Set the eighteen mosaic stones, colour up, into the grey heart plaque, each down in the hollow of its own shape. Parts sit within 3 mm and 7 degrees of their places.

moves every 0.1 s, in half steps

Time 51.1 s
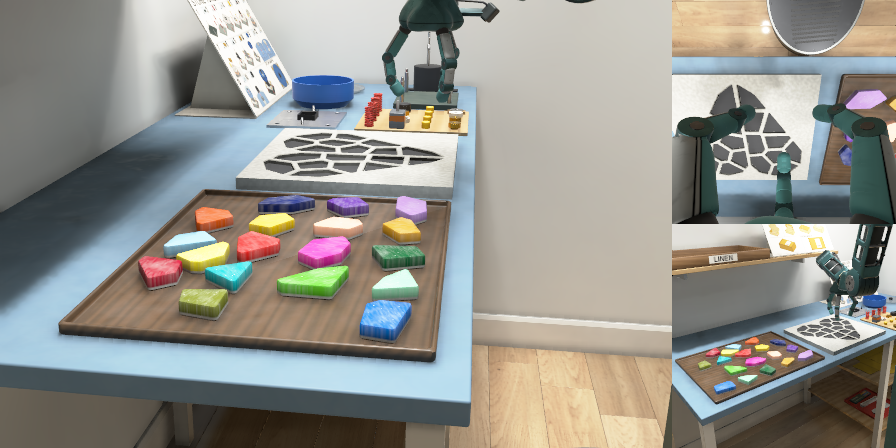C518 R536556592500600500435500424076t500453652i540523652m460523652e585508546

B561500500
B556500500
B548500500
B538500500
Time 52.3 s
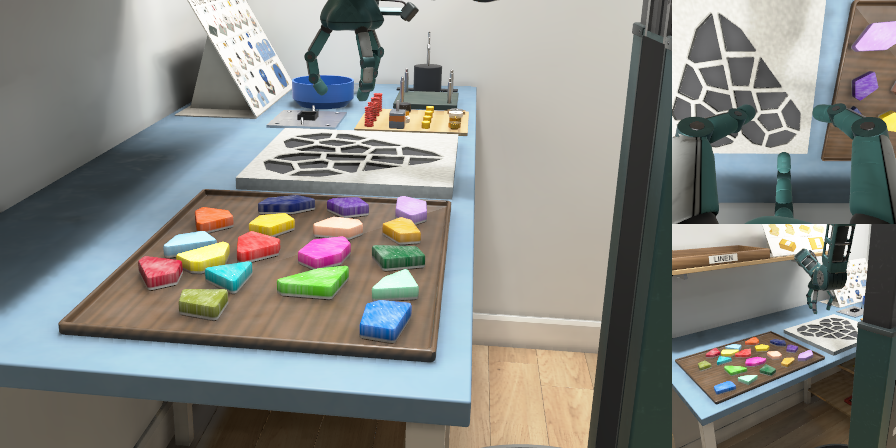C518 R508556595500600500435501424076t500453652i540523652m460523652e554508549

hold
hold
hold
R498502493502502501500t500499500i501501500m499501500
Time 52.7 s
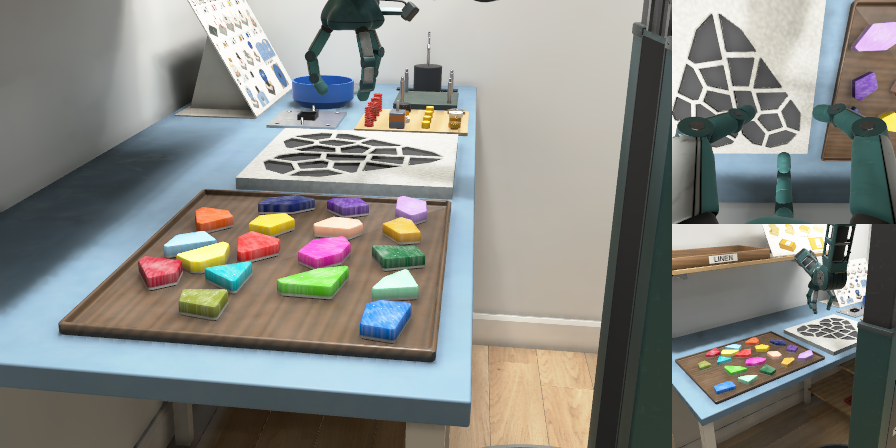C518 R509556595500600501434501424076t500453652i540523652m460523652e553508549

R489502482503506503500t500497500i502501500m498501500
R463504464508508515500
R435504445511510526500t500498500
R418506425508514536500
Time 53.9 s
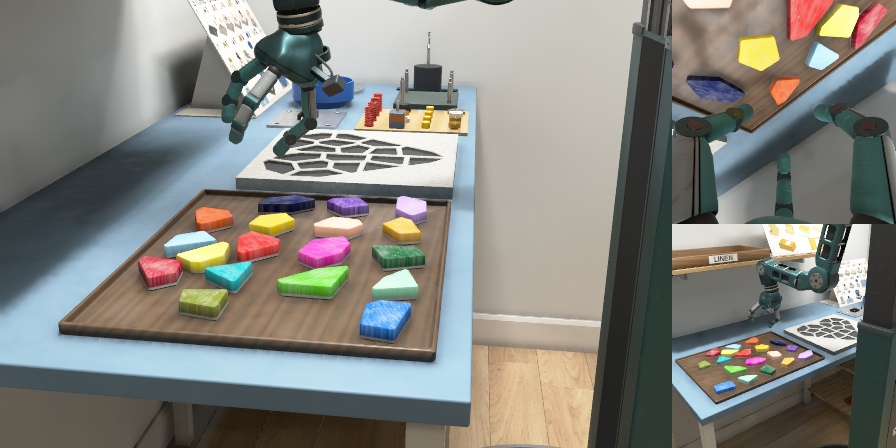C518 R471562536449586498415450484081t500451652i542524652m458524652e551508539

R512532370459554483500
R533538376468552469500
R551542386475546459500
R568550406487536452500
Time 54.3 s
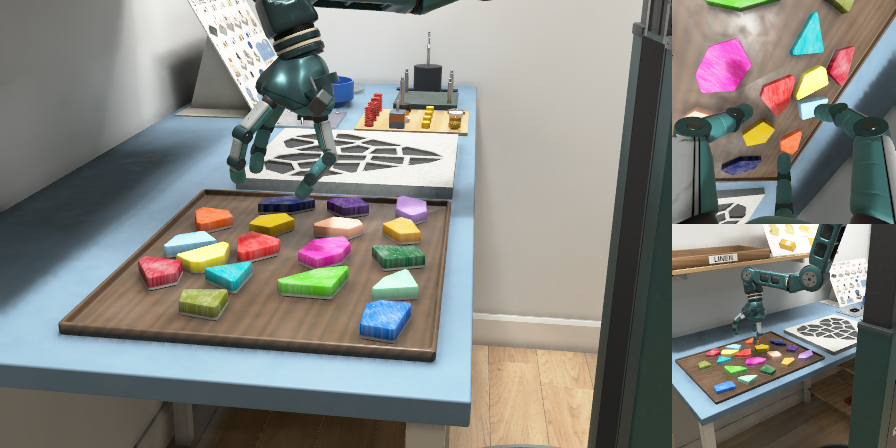C518 R480571511470595496407472525081t500451652i542524652m458524652e545506534

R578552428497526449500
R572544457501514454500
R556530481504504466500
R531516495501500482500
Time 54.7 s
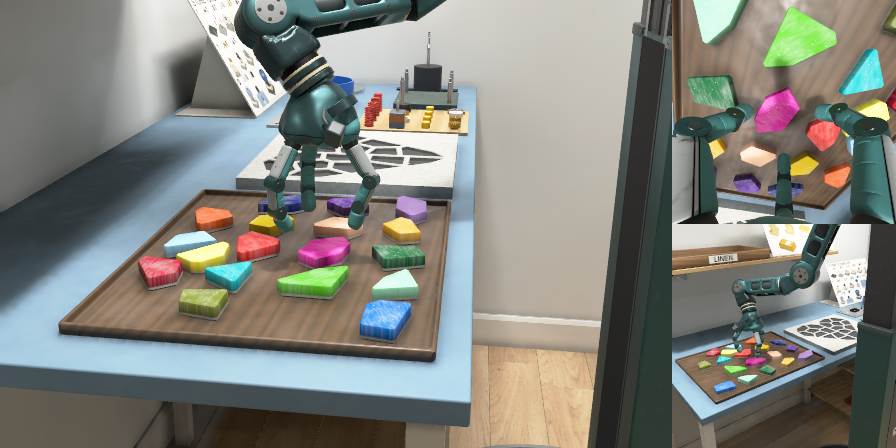C518 R494580503498600501406498534081t500451652i542524652m458524652e539503529

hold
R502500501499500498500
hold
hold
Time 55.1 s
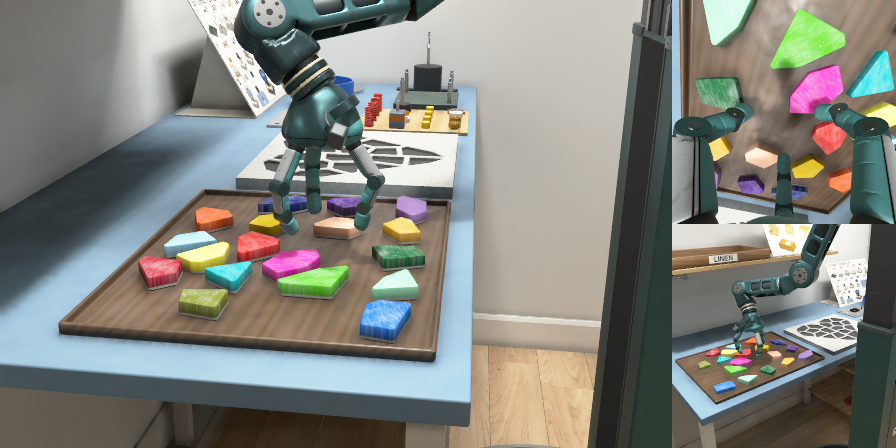C518 R495580503500600500406500534081t500451652i542524652m458524652e538503529

hold
hold
R485492493498502506500
R469482484497508511500
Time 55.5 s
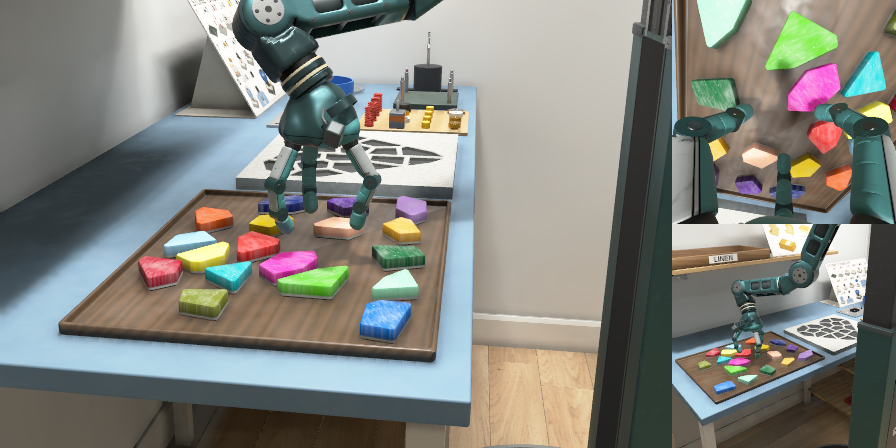C518 R493579501497600499406498535081t500451652i542524652m458524652e538503529

R456464466497514510500
R451454454499518502500
R463460457500514494500
R480472469501508490500
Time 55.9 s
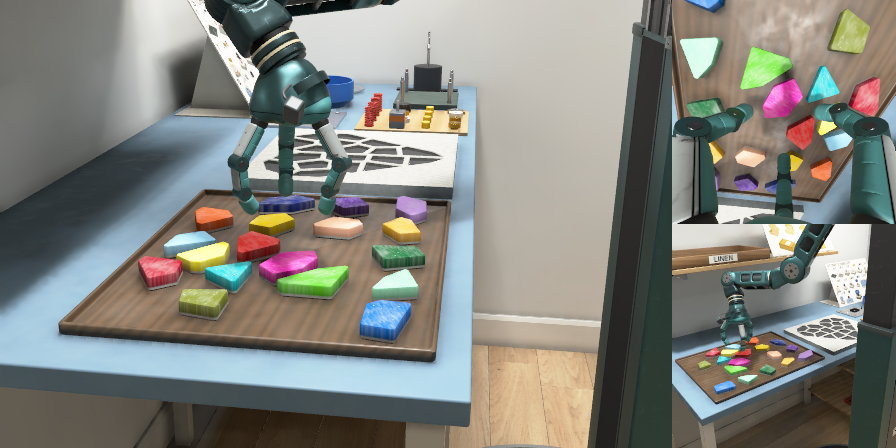C518 R484571493497600499411498545081t500451652i542524652m458524652e531499525

R494486486502504492500
hold
R504500501
hold
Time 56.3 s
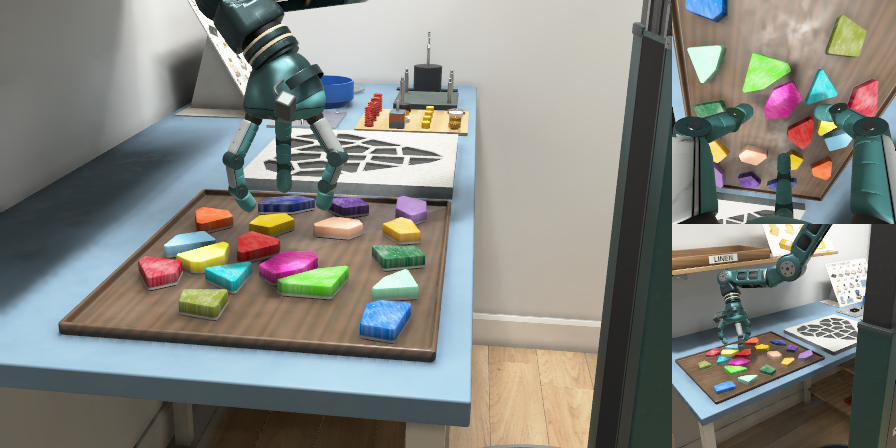C518 R484570492500600500411500546081t500451652i542524652m458524652e529498524

hold
hold
hold
R500510500e498510499
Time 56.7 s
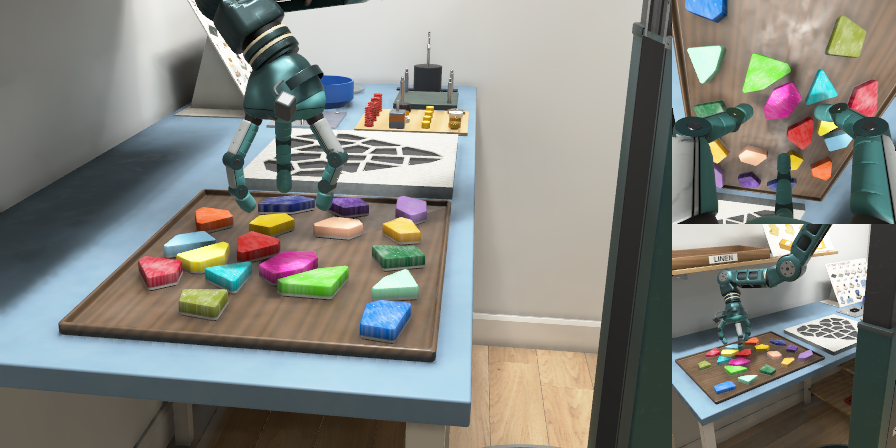C518 R484570492500600500411500546081t500451652i542524652m458524652e529498524

R500526500e498526499
R500540500e498538499
R500546500e498540499
R500544500e498540499
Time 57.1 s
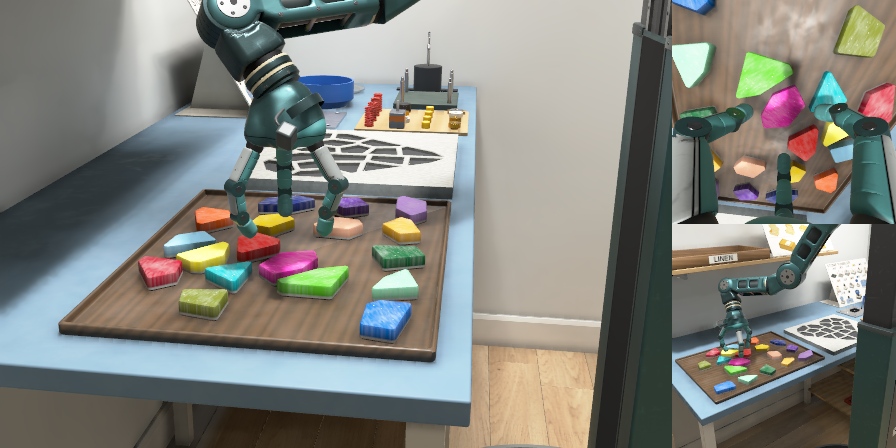C518 R484579492500600500411500546081t500451652i542524652m458524652e528504523

R500532500e502542501
R500514500e502526501
Re500508500
R500500500
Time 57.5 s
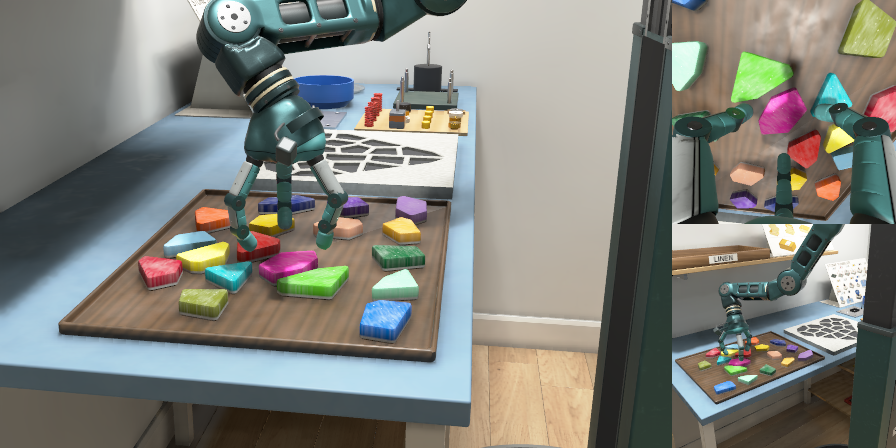C518 R484582492500600500411500546081t500451652i542524652m458524652e529510524

hold
hold
R499514498t500502500i498499500m502499500
R497528497t500505500i496498500m504498500
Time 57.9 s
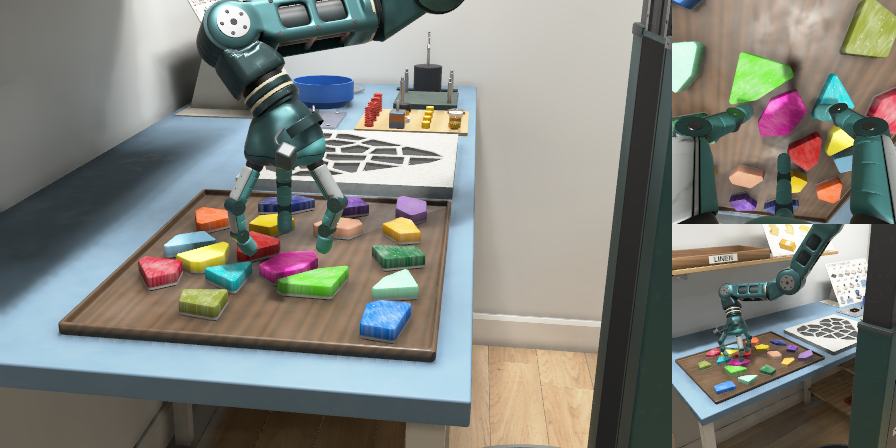C518 R484584492500600500411500546079t500451652i541524652m459524652e528509523

R495534496500502500500
R495532496t500505500i496498500m504498500
R499526498t500505500i496498500m504498500
R500524500t500504501i496498501m504498501
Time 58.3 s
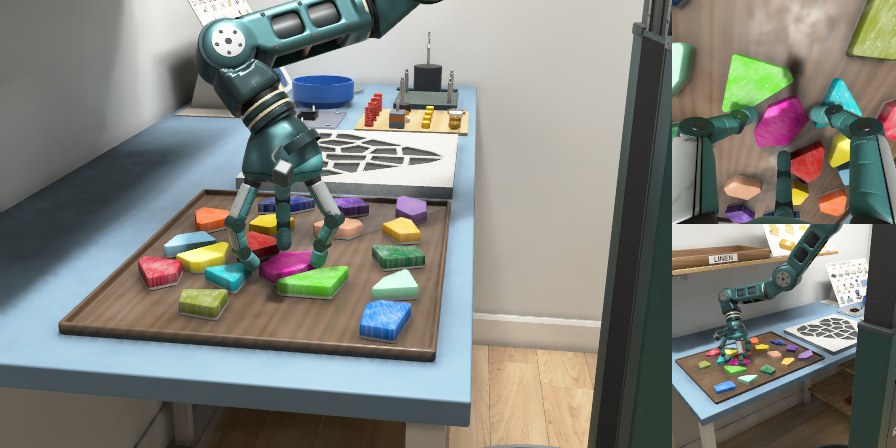C518 R484588491501600499411501546068t500458652i537521652m463521652e524507522

Ri496498500m504498500
Rt500504500i496498500m504498500
Rt500505500i501500500m505497500
Rt500505500
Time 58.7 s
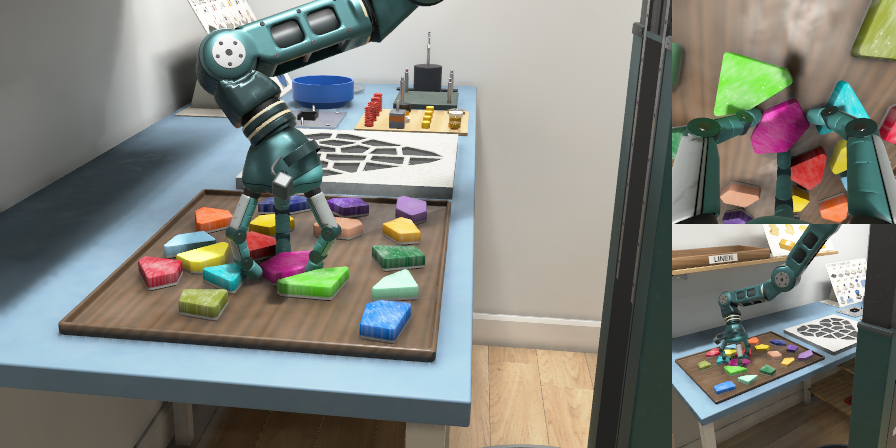C518 R483591491500600500411500546061t500462653i534520652m467519653e524507522

Rt500501500i499499500m501499500
Rt500503499i493496499m505497499
Rt500504499i492495499m506496498
Rt500506499m507496498
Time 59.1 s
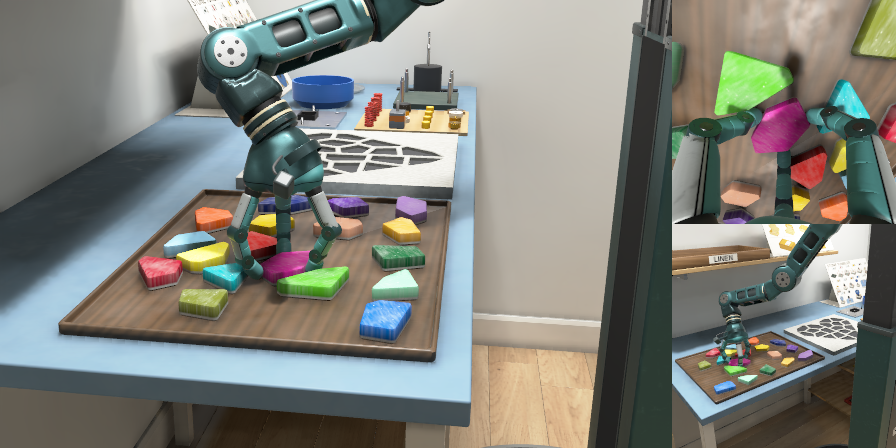C518 R483591491500600500411500547059t500463653i533519652m468519653e524507522

hold
R500500500
hold
Ri493496498m507496498
hold
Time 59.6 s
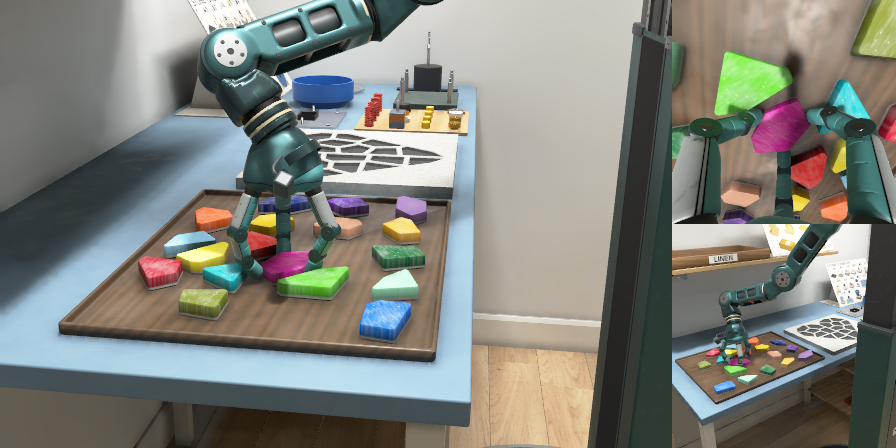C518 R483591491500600500411500547058t500463653i533519652m468519653e524507522

hold
R500496500
R500482500e498482499
R500464500e498462499
R500454500e498454499
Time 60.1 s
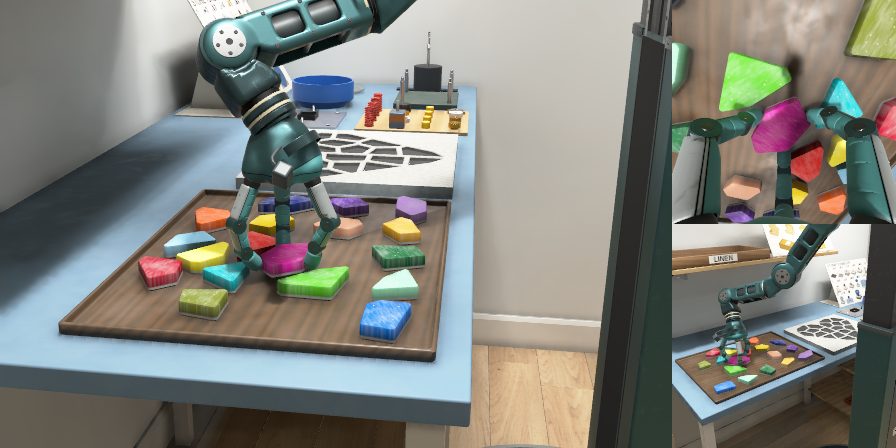C518 R483587491500600500412500547058t500463653i533519652m468519652e524503522

R502452501m506495498e502458501
R502460501m506495498e498458499
R500476500m506495498e496470499
Rm506495498
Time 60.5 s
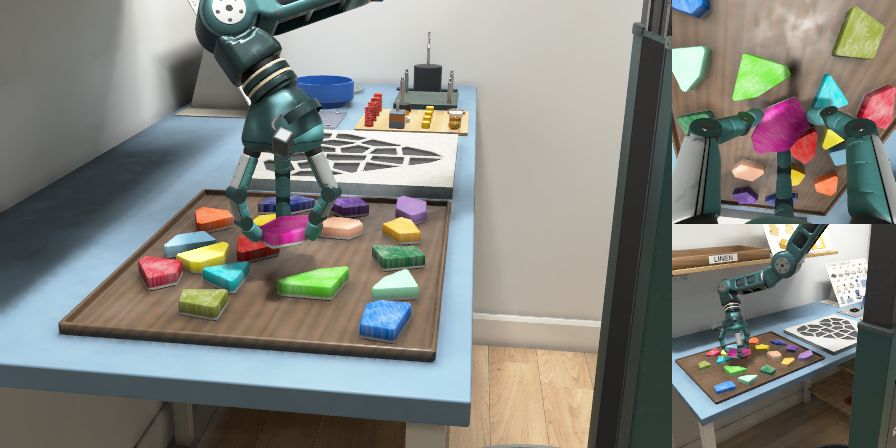C518 R484579491500600500411500547058t500463653i533519652m468519652e524495522

Rm506495498
R500498500m506495498
Rt500506498i494496499m506494498
Rm506494498
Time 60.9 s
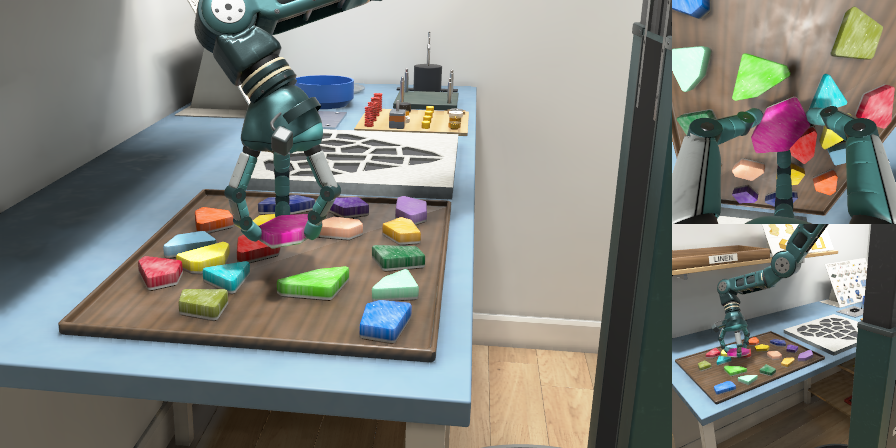C518 R483579491500600500412500547058t500463653i533519652m468519652e524495522

R503498505498498499500m506494498
R505496512498494499500m506494498
R502494534499484504500m506494498
R495490563498468512500t500505499m506494498
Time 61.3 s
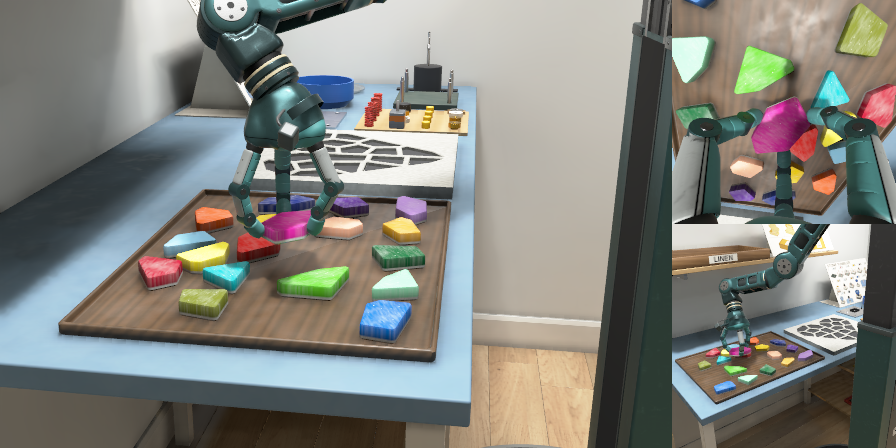C518 R484578494499600499409499541058t500463652i533519653m468519652e526497524

R475484589500454527500m505494498
R445478605503444547500m505494498
R440476622508432548500m506494498
R461482636519422535500m506494498
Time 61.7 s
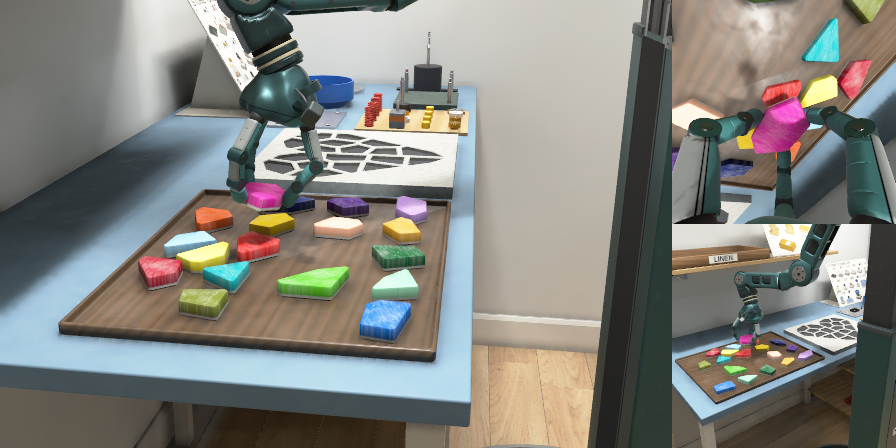C518 R474574516472596494404472502058t500463652i533519653m468519652e537503533

R494490644527420514500i494496498m505494498
R527498644531424495500m505494498
R556506640528434477500m505494498
R580512631523444465500i495497499m505494499
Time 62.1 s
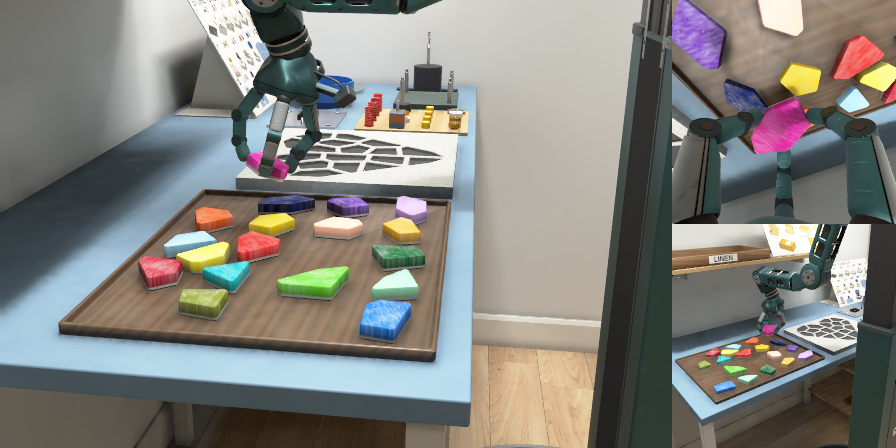C518 R479573547476597496419478446058t500463653i533519652m468519652e544506540

R581512625517450463500m505494498
R567510625512450468500m505494498
R540508631506440479500t500506498m506494498
R511506643505426489500m505494498
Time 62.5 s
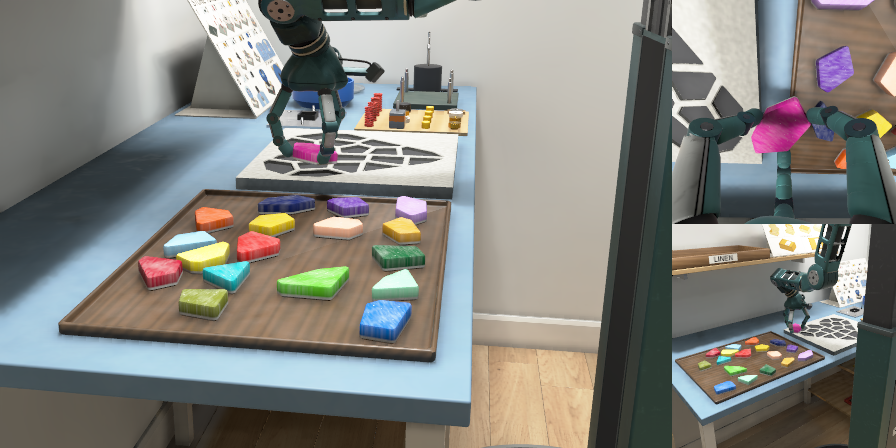C518 R493576574499600499444498417058t500463652i534519653m468518652e547507545

R492506650503416497500m505494499
R483506652504410501500t500505499m505494499
R480506640503410503500m505494499
R480506621503414503500m506493498
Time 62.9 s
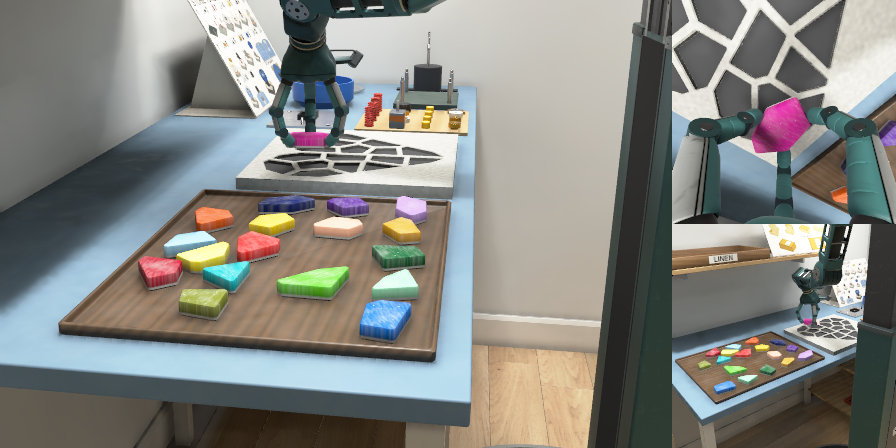C518 R491578605501600498505498400058t500463652i534519653m468519653e546505555

R484506593503430503500t500506499m506493498
R488504561503454503500m506493498
R492502533503476503500m505494498
R495500511503490503500m505494498
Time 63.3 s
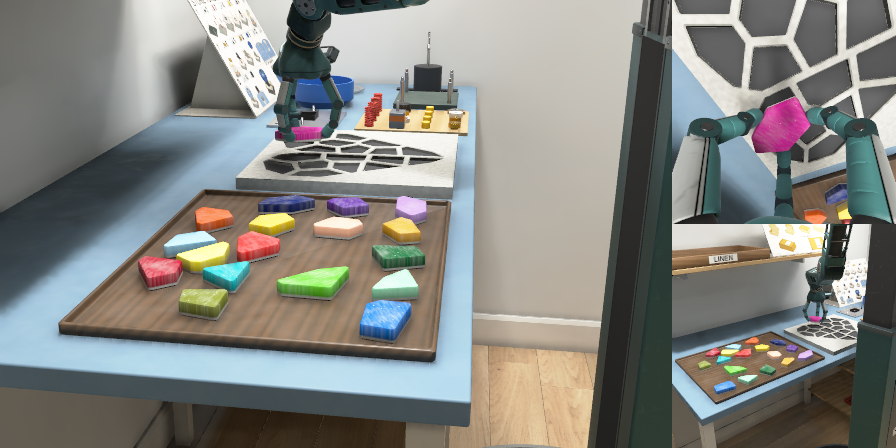C518 R489579620501600500541499409058t500463653i534519653m468518653e544503563

R498498501t500505499m505494498
Rm505494498
R500498500m505494498
Rt500506498m505494498
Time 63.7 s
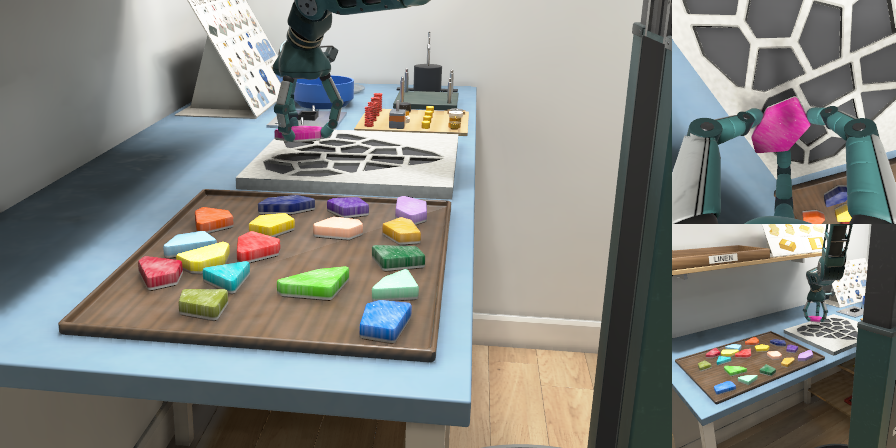C518 R489579620500600501542500409058t500463653i534519653m468518652e544503562

Rm505494498
Rm505494498
Rt500505499m505494498
R498506499m505494498
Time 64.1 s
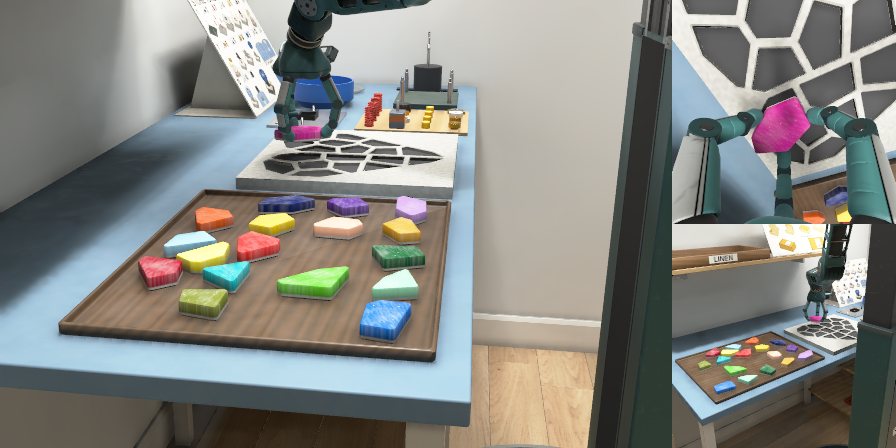C518 R488579620500600501542501409058t500463652i534519653m468519652e544503562

R496518499500498500500m505494498
R496526501m505494498
R498528501t500506498m505494498
R498524501m505494498
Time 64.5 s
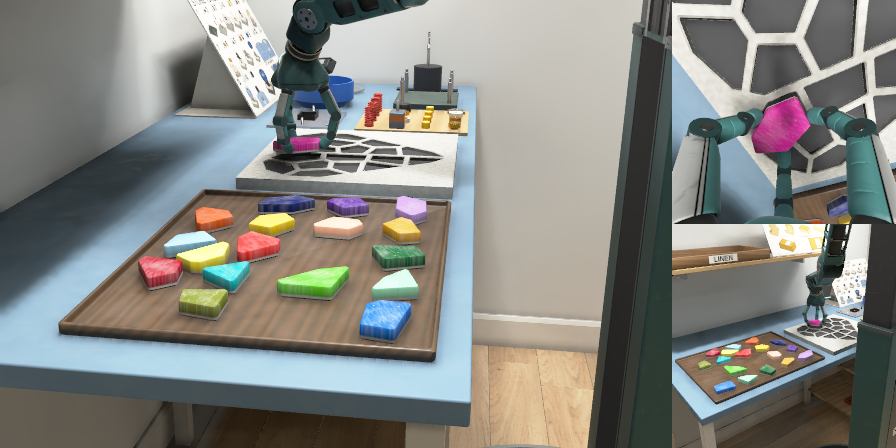C518 R488585620500600500543500410058t500463652i534519653m468519652e542502564

R501518498i495496499m505494499
R501512498t500505499m505494499
R500508500m505494498
Rm506493498
